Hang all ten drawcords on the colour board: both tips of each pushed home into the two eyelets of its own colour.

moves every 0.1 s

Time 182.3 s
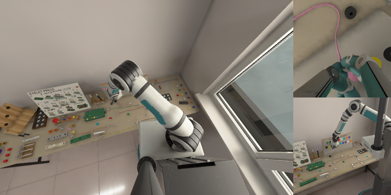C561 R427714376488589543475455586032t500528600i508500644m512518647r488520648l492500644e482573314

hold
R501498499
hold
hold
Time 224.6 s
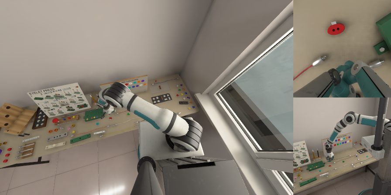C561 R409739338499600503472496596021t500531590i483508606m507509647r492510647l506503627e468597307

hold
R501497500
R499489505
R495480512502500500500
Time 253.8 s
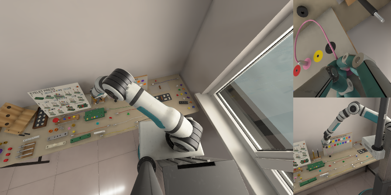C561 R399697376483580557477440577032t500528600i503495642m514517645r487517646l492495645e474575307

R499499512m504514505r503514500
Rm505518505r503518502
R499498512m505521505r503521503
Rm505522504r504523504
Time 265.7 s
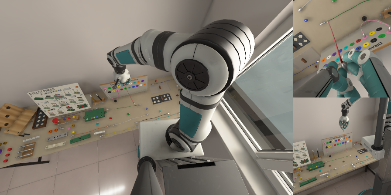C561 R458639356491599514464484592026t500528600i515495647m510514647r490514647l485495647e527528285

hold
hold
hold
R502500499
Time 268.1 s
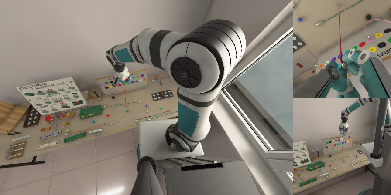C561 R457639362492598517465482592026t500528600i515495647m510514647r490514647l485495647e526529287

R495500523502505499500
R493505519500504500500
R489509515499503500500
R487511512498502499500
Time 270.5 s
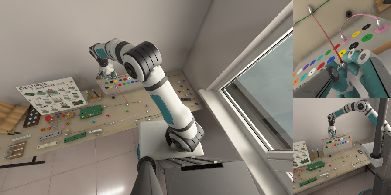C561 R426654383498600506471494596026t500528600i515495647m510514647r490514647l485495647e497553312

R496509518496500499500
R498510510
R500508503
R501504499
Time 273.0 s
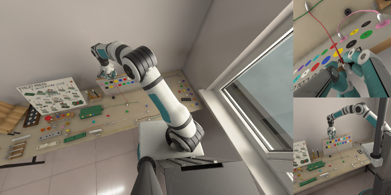C561 R425658386499600503471496596038t500528600i515495647m516522647r484522647l485495647e494560317

R501500498503500501500
R501500498506500502500
R501500497508500502500
R502501497509500503500
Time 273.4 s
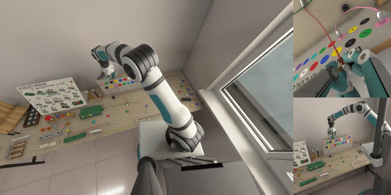C561 R425659386496599513471487595038t500528600i515495647m516522647r484522647l485495647e495557314

R501501498510500503500
R501500498510500503500
R501501498509500502500
R502500499508500502500
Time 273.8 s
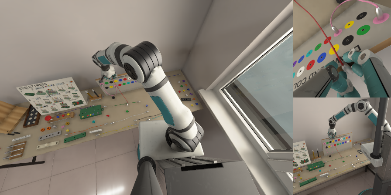C561 R425660386492596526472473592038t500528600i515495647m516522647r484522647l485495647e497552310

R501500499
R501499498
hold
hold
Ri490503498m496495500r504495500l509503498
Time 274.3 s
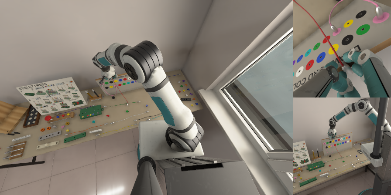C561 R425660386492596528473470591038t500528600i515495647m516521647r484522647l485495647e498551309

Ri484505492l516506492
Ri484505491l516506491
Rm498497499r502497499
Ri482504487m497495498r503496499l517504488
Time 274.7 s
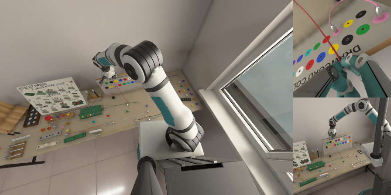C561 R425660386491596528473470591032t500528600i508499644m513518647r487518647l492499644e498551309

Ri481503486m496494497r504495498l519503486
Rm495494497r505494498l519502486
Ri482503487m494495497r505494497
Rm494497498r506494496
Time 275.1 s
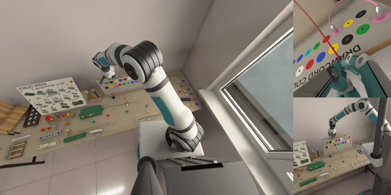C561 R425660386492595528473470591029t500528600i507500644m512514646r487516647l493499644e498551309

Rm493499498r506495495
hold
hold
Rm500503500r501503501
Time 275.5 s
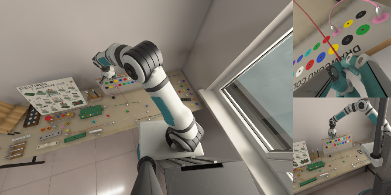C561 R424660386491596528472470591029t500528600i507500644m512515647r487515646l493500644e498551309

R502496497501500500500m500504500r502504502
R503491493502500501500m500505500r503506502
R506489483504500501500r505505501
R510491470506500502500m497502500r505502500
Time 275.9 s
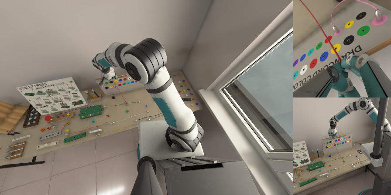C561 R426657381490594533473466590034t500528600i507501643m513519647r489521648l493500644e500547305

R512498462508500503500m496499500r504498498
R514506461509500502500
R515518471507500501500
R516530486503500501500
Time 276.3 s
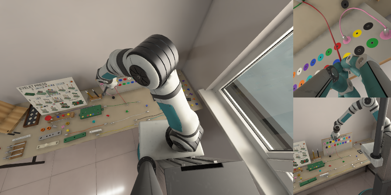C561 R432662368487589543474455586033t500528600i507501643m512519648r489520648l493500644e504540297

R515539498501500501500
R515541504
R514540506
R512540507
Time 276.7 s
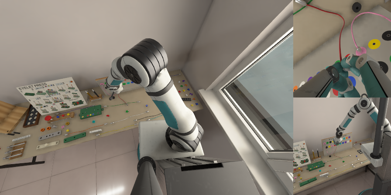C561 R438680370487589543474455585033t500528600i507501643m512519648r489520648l493500644e499545302

R508537511
R502531516
R498521518
R497511517
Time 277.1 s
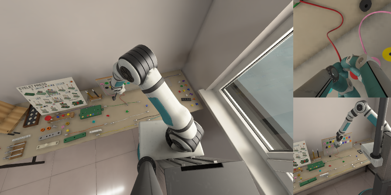C561 R438693377487589543474455586033t500528600i507501643m512519648r489520648l493500644e494555310

R498504511
R499500505
hold
hold
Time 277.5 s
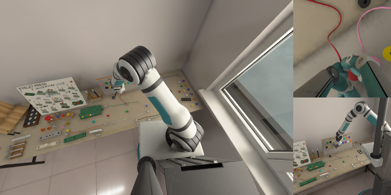C561 R437694379487589543474455585033t500528600i507501643m512519648r489520648l493500644e493557312

hold
hold
hold
hold
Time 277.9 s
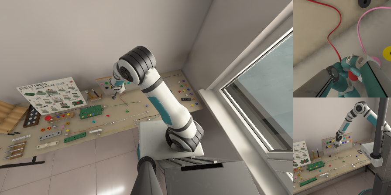C561 R437694379487589543474455585033t500528600i507501643m512519648r489520648l493500644e493557312

R501499499504501501500
R501500500508501502500
R500500499509500502500
R499500499509500503500
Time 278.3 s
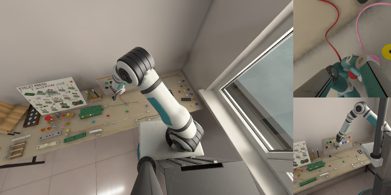C561 R437694380485584552476446580033t500528600i507501643m512519648r489520648l493500644e492557311

R499500500509500503500
R500500500509500503500
R499499501507500502500
R499499502
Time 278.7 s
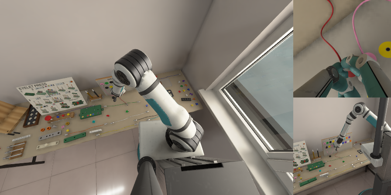C561 R436694381482577561478436574033t500528600i507501643m512519648r489520648l493500644e490558310

R500499503
R501499503
R500498502
R500498503
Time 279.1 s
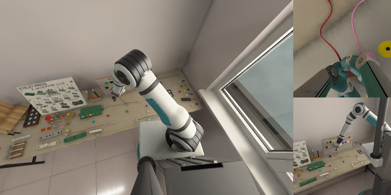C561 R435694382482577561478437574032t500528600i507500643m512518647r489519647l493499644e490559310

R501497504
R502496506
R502496507499500500500m499498499r498497499
R500497507498501500500r497495499
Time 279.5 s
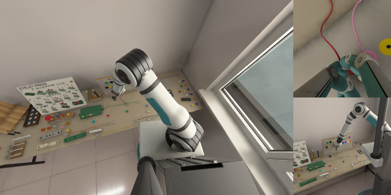C561 R436693383483578560478438575031t500528600i507498644m514516647r489517646l492497644e490559311

R499498507497501500500m497498498r495494499
R499498508497500499500i483506488m495498498r499498500l519505487
Ri484507488m494499498r501501501l518506487
Ri484508488m492501499r502503501l518508487
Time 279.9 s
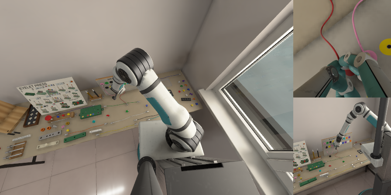C561 R436693384484581557477441577029t500528600i506496644m514515646r487515647l492495644e491558312

R499498506
R499498506500501501500
hold
hold
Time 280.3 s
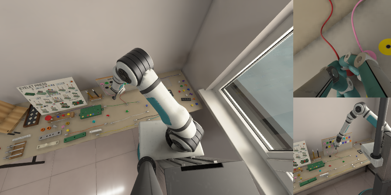C561 R436693384483581557477441577029t500528600i507496644m513515647r488516647l492496644e491558312

hold
hold
hold
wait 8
R501499504
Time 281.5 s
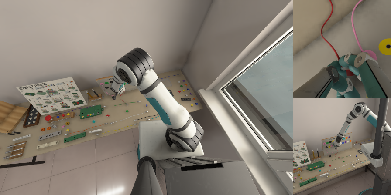C561 R436693384483581556477441578030t500528600i507496644m513515647r488516647l492496644e491558312

R502499501
R502499499
R502498497501500500500m499500499
R503497496502500500500m499499498r501500499
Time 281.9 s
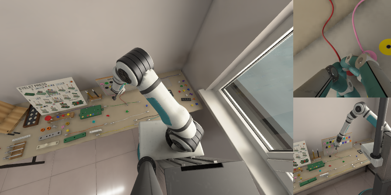C561 R436693382483580557477440577031t500528600i507500643m511518647r487517647l492500643e491558311

R503497495503501501500i483503488m500497498r502499498l519502487
R502498495i483501488m500496498r503499498
Ri482501488r504499498
Rm499497500
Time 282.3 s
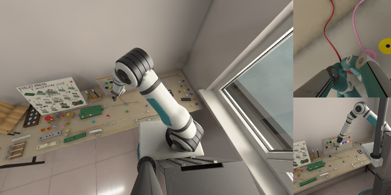C561 R437692381483579559478438576030t500528600i507501643m513515646r488517646l492501643e491557310

hold
R501499499501500500500
R502501498507499502500
R502504497511499503500
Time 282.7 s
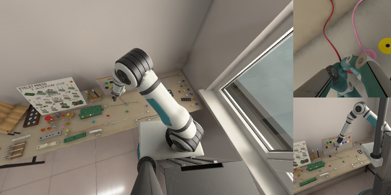C561 R437693381482576563478435573029t500528600i507501643m513514647r489517646l492501643e490558309

R500502499508499503500
R500500502
R500499503
R500499503501500500500
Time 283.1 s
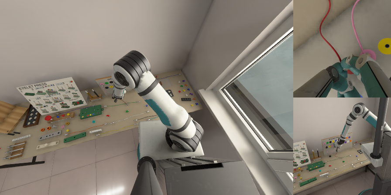C561 R436694381480571567480430568029t500528600i507501643m513514647r489517646l492500643e489560310

R500498502
R500498502
R500498504
R500497505
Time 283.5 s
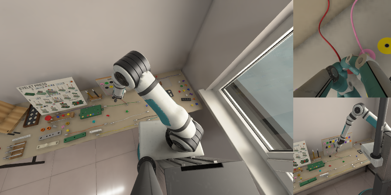C561 R436694382480571568479429567028t500528600i507500643m513514646r489516645l492499643e488560310

R499497506499500500500m499504500r498500502
R498497507497500500500m498507501r497500503
R499498508497500499500m497509501r496500504
R499498508497501499500i483505488r499500501l518505487
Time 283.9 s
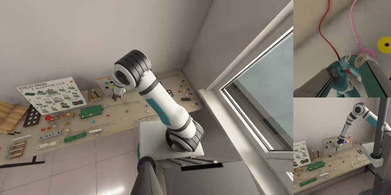C561 R436693384480573565478432570032t500528600i507497643m511519647r486517648l492497644e489559311

Rm501499500r501500499
Rm502496500r502500498l518507487
hold
hold
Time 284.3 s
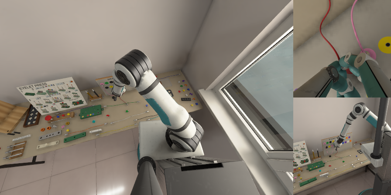C561 R436693384481575564479433571031t500528600i506497643m512518647r488516647l492497644e489559311

R498500506500500500500
R498501506499500500500
R499502506497500500500
R500502506496500500500
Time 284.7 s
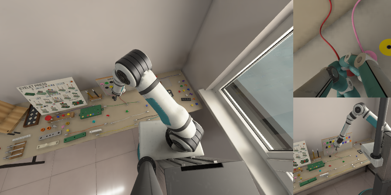C561 R436694384482577561478436574031t500528600i506497644m513518647r488517647l492497644e490559312

R500502506496500499500m499497499
R499501506496500499500m497496498
R499500505497500499500m496495497
R499500505498500500500m494495497
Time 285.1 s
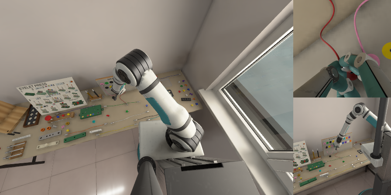C561 R436696383483581557476441577030t500528600i506497644m513516647r487517647l492496644e490560312

Rm493496497r501499499
Rm492498497r502499499
hold
hold
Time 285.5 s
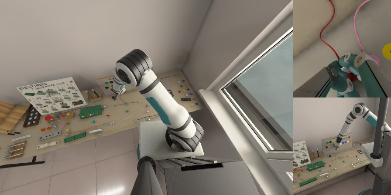C561 R436696384483581556477441577029t500528600i506496644m513515646r488516647l492496644e490560313

R500497502
R501497499
R502498498
R502498497m499501501r501500500
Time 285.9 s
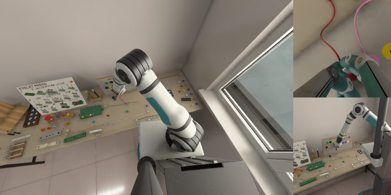C561 R436696383483581557477441577030t500528600i506499643m512516646r487517647l492499644e490559312

R502498495m500502501r502499499
R503498493i482503488r503498499l519504487
Rm498501500r504497498l519502487
Ri482501487m497500499r506496497
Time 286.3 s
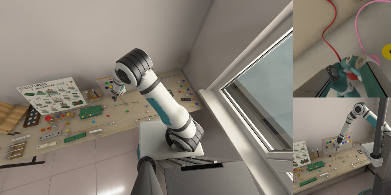C561 R437695381483581557477441577032t500528600i507501643m513518647r487517647l492501644e491559311

Ri481501487m496498498r506496496l520501486
hold
hold
hold
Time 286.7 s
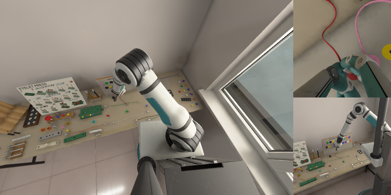C561 R437695381483581557477441577030t500528600i506500643m513517647r488516646l492500644e491559311

hold
hold
R502496498497501498500
R501494498494501498500
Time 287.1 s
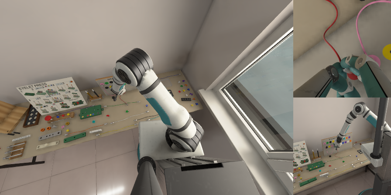C561 R437695380485583554477444579030t500528600i506500643m513517647r488516646l492500644e491558311

R500495500495500499500
R500498502
R500499503
R500499502
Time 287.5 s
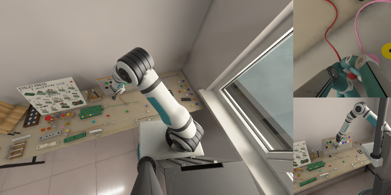C561 R436694382485584551476446581030t500528600i506500643m513517647r488516646l492500644e492558311

R500499502
R500498502
R500496503
R500495505
